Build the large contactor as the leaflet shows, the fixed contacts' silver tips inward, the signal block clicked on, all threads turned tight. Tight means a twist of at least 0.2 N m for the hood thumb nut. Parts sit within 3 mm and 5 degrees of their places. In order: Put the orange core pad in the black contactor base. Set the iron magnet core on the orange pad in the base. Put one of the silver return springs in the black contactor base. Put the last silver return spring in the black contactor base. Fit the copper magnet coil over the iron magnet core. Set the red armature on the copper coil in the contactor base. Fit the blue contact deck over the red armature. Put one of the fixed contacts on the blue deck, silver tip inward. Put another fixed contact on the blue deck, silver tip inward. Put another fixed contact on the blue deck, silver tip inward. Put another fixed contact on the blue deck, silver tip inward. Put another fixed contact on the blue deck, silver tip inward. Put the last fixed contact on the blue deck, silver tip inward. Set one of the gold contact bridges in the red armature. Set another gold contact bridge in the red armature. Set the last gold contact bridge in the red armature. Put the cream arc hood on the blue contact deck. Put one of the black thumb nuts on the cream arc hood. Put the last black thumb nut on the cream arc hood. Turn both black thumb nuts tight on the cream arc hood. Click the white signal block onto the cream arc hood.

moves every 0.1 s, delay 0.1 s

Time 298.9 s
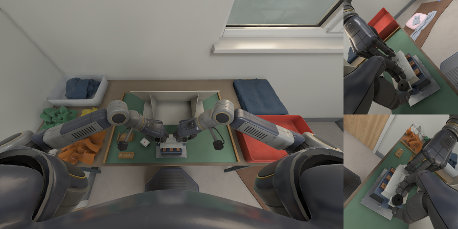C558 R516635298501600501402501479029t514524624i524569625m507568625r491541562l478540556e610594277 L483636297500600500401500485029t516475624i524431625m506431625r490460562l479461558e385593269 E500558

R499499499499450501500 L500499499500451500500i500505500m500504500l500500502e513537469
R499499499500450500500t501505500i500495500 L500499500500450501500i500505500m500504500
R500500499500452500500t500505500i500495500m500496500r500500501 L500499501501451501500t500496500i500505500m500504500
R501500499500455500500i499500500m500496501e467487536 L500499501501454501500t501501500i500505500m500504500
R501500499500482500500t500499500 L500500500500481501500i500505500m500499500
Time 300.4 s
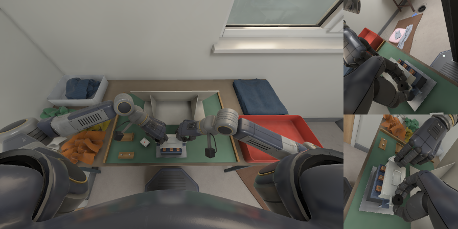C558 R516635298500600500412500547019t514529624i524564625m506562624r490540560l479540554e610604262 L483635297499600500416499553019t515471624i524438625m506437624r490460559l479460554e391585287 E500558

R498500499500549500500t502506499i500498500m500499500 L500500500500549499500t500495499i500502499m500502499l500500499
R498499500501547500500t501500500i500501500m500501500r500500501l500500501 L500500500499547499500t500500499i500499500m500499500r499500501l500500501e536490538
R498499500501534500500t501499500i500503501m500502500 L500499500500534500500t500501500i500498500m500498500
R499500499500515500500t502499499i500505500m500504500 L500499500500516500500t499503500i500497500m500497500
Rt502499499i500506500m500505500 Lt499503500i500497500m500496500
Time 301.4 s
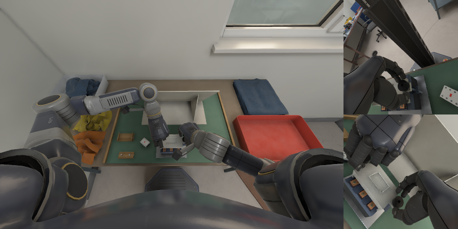C558 R515635298500600500462500593030t514523624i524570626m506567624r490540560l478540554e593621257 L483635297500600500469500595029t515475624i524431625m507432625r490460562l478460556e406582303 E500558

Rt501500500 L499500499r500500502
Lr500500502l501500502
L500500498
Lr500500502l500500502
R500500499500496500500t500501500 L500500499500495501500
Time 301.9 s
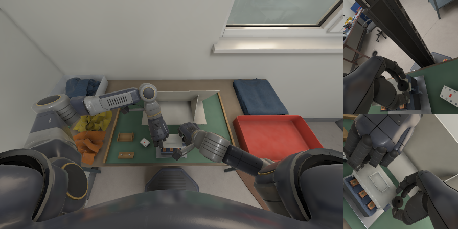C558 R515635298500600500462500593030t514523624i524570626m506567624r490540560l478540554e593621257 L483635297500600500469501595029t515475624i524431625m507431625r490460565l479461559e406582303 E500558

R500500499500479500500e523483500 L500500499500478501500r500499501
R500501499500461499500 L500499499501462500500
R501501498500453499500 L499499499501454500500e466507463
R500499498499451500500e535455521 L499500499500452500500
R500499499499450501500m500501501r500500502l500500502 L500500499500450500500
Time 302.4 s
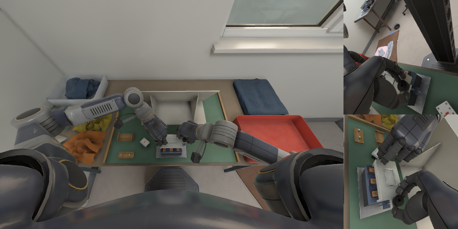C558 R516636298502600500412502548029t514524624i524570626m506567624r490540560l478540554e610603263 L483636297499600500416499554029t515475624i524431625m507431625r490460566l478461559e391585287 E500558

R500499501500449502500m500502501r500501503l501499503e510463534 L500499499501449500500
R500498501500450502500r500501503 L500499499500450500500
R499498500500451501500t501500500r500500503l501499502 L500500498500452500500
R499499500500452500500t501504500i500494499m500496500r500500503l500500503 L500500498500453500500t500496500i499505500m500504500e502531467
R500499499500453500500l500500502 L500499499501452500500
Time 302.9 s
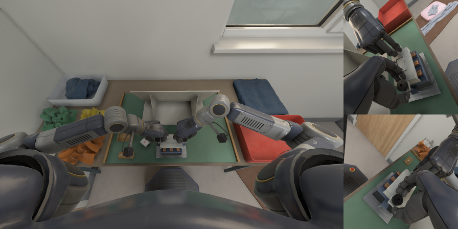C558 R516635298501600500410501456029t515525624i524569626m506568625r490540565l479539558e608590284 L483636297499600499407499464028t515475624i524432625m507432625r490460566l478461559e384593267 E500558

R500499499500453501500t500504500i500494500m500495500 L500499501501452500500t500496500i500505500
R500500499500453500500t500503500i500501500m500496500 L500499501501453500500t500497500i500505500m500499500
R500500499500456500500t500503500m500496500e466489535 L500500501500456501500t500501500i500501500m499500500
R501500500500486500500t500503500m500495500 L499500500500485501500t500496499i499502499m500502500r500500499
R501500500500523500500t500501500i500497500m500499500 L499501499500522501500t501491498i499503499m500505499r500500497l501500498
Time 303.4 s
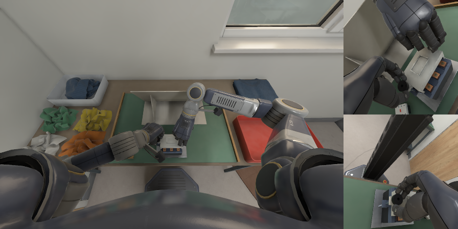C558 R516635298500600500459500409021t515529624i524568625m506563626r490541566l479539559e595586300 L483635297501600500452500412022t515473624i524437626m506434625r490460566l478461559e399614260 E500558

R501500499500542500500t500504499i499494499m500498498r500500499l500500499e532509467 L499502499500542502500t501490498i499504499
R501500498500548500500t501508497i499492498m500496497r500500497l501500497 L500502499500547501500t500490497i499506498r500500497l501499497
R501500499500548500500t502510497 L500501499500548500500t499492498m500504499r500500497e474447525
R500500499500548500500i499494499m500495499r500500497 L499501500500548500500l501500498
R500499499501548500500t503510498r500500497l501500497 L499500500500548500500r500500497l500500498e498465534
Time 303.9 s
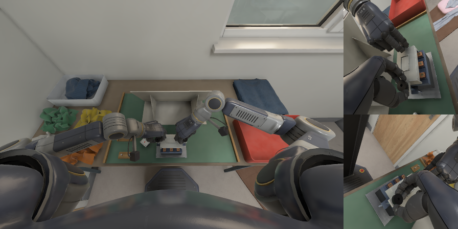C558 R516635298501600500404501472018t514530624i524565625m506561624r490540563l479539557e610591280 L483636297499600500402499478019t515470624i523437625m506435625r490460561l479460556e383588271 E500558

R500499498501548500500t503506499i499496500m500498500 L500500500500549499500
R499500498500549500500t503508498i499495499m500498499r500500497 L500500500499550499500r500500497l500500498
R499501498500550501500t503510498m500497499r500500497l500500498e491534466 L500500500499550500500
R499500498501550501500t503512497 L500500500500550500500r500499498l500499498
R498499498501549500500t502507498i500498499m500499499r500500499 L500500500500549500500t500495499i500503499m500502499r500500499l500500499
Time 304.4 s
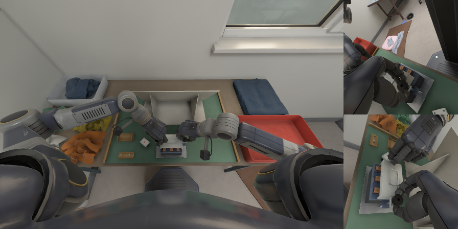C558 R516635298500600500420500561018t514529624i524564625m506560625r491540559l479539553e609605261 L483635297500600500425499566019t515471624i523437625m506436625r491460558l479460553e393582292 E500558

R498499499500547500500t501501500i500500501m500501500r500500501l500500501 L500500500500547500500t500499500i500501500m499500500r500500501l500500501e537493538
R498499499500529500500t501499500i500502500m500502500 L500500500500528500500t500501500i500498500m500498500
R498500499500492499500t501498500i500504500m500503500 L500500499500492500500t499502500i500497500m500497500
R498502498500463499500t502498499i500505499m500504500r500500501 L500500499500464500500t499503500i500497500m501496500e473506473
R499501498500453499500t501498499i500505500m500504500e538454515 L499500499500453500500
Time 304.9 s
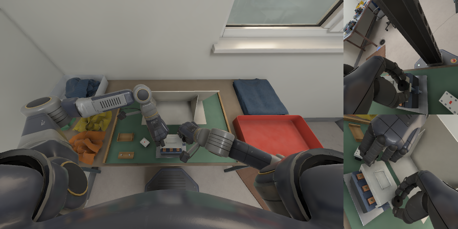C558 R515636298500600500431500573025t514525624i524567625m506563624r491540560l479539554e606609261 L483636297500600500437500578024t515473624i524434625m506433625r491460559l478460554e397582296 E500558

R501500499499451500500i500503500 L499499499500451500500i500498500m500498500r500500502l500500501
R501500499499450500500t501500500m500504500r500500502l500500502e519455531 L500499499500451500500t500501500i500498500r500500503l501501503e472502461
R500499500500450501500l500500503 L500500499500451500500t500501500i500498500r500500504l501502503
R499499501500452501500t501501501m500503501l500500503 L500500499500453500500r499500504l501502503
R499499500500455501500r499500502l500500503 L500499498500455500500l500500502
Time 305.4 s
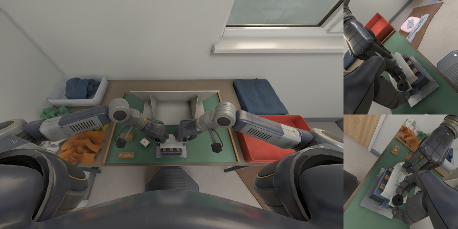C558 R516635298501600500401501488030t515524624i524570625m506568625r491540562l479539557e613588278 L483636297499600500400499496029t515475624i524431625m506431625r491460563l479461557e383583276 E500558

R500499499499456500500t500504500i500496500m500496500r499500504l500500503 L500500498500456500500t500495500i500504500m500504500r500500503l500500502e501531472
R500500499500454500500t500505500m500495500 L500500499501454500500r500500502
R500500499500453500500t500505500i500495500m500495500 L500499500501452500500t500495500i500504500l500500501
R500500499500454500500t500504500i500495500m500496500 L500499501501453500500t500496500i500505500m500499500
R500500499500457500500t500504500i500500499m500495500e466490533 L500499501500456501500t500501500
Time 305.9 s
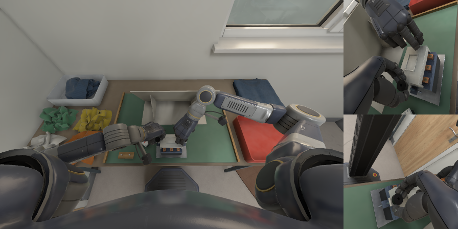C558 R516635298500600500445500416021t515529624i524566626m506564625r490540566l478539560e599585298 L483635297501600500439500421022t515472625i524435625m506434625r490460566l479461559e393607262 E500558

R501500499500486500500t500499500i500501500m500495500 L500500500500485501500t501497499i500501500m500501500
R501500500500522500500t500501500i500497500m501500500 L500501499500522502500t501492498i499501499m500504499r500500498l500499499
R502500499500542500500t501505498i499493499m500499498r500500499l501500499e532508468 L499502499500542502500t501487497i499502499m500506499r500500497l501500497
R501500499500548500500t501510497i499492498m500496497r500500497l501500497 L499501499500547501500i499504499
R501500499501548500500t502512497m500494497 L499501500500547500500i499506498m500505498r500500497l501499497
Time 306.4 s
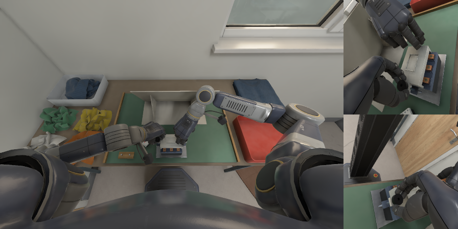C558 R516635298500600500420500439019t514530624i524565625m506563625r490540565l479539559e606586290 L483635297499600500416499445019t516469624i523436625m506434625r490460563l479461557e386595267 E500558

R500499500501546500500t502510498i499495499r500500497e525504463 L500501501500546499500t499491497m500506498r500500497l501499497e488447529
R500499500500544501500t502508498i499496499m500496499r500500497l501501497 L500500501500545499500e501464530
R500500499500545501500 L500500501500545499500i500505499r500500497l500500498
R499500498500546500500m499497499r500500497 L500500501500547500500
R499500498500547500500r500501497l500500498e495532471 L500499501500549500500t498490497r500499497l500500498
